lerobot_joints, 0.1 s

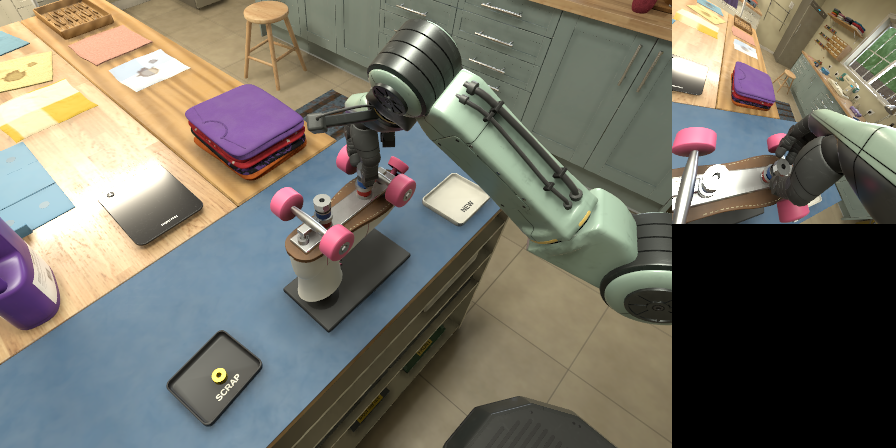R joints -24 18 110 -32 -104 44, 606 131 266, 0 0 -100, 82 -57 0, 29, tips 19 32 148, 31 80 150, 8 79 149, -13 50 69. Torso joints 841. Camera 269 484 704, 49 -42 -76, -68 -74 -3
{"j1.pos": -24.1, "j2.pos": 17.5, "j3.pos": 109.9, "j4.pos": -32.0, "j5.pos": -103.7, "j6.pos": 44.2, "grip.pos": 25, "thumb_x.pos": 19.3, "thumb_y.pos": 31.5, "thumb_z.pos": 148.2, "index_x.pos": 30.9, "index_y.pos": 80.2, "index_z.pos": 150.0, "middle_x.pos": 7.7, "middle_y.pos": 79.5, "middle_z.pos": 149.0, "ring_x.pos": -13.4, "ring_y.pos": 49.7, "ring_z.pos": 69.4, "t1.pos": 840.7}

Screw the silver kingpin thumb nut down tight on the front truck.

{"j1.pos": -19.6, "j2.pos": 14.2, "j3.pos": 114.8, "j4.pos": -20.0, "j5.pos": -96.7, "j6.pos": 26.0, "grip.pos": 28, "thumb_x.pos": 19.3, "thumb_y.pos": 30.0, "thumb_z.pos": 148.7, "index_x.pos": 30.9, "index_y.pos": 81.5, "index_z.pos": 150.0, "middle_x.pos": 7.7, "middle_y.pos": 80.7, "middle_z.pos": 148.8, "ring_x.pos": -13.4, "ring_y.pos": 49.7, "ring_z.pos": 77.4, "t1.pos": 840.8}
